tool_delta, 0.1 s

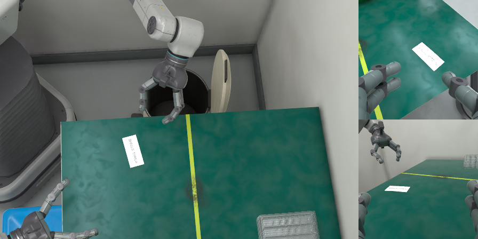R -177 1522 304, 85 7 52, 52 3 -85, 126, tips 0 -75 146, 12 74 147, -12 74 147. L 19 1512 565, -30 68 -67, -89 4 44, 55, tips 0 41 146, 12 -31 147, -12 -31 147. Camera 2364, 5 94 34, 100 -5 0

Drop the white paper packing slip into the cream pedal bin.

R500500500 L510518507499490504493t500496500i500501500m500501500
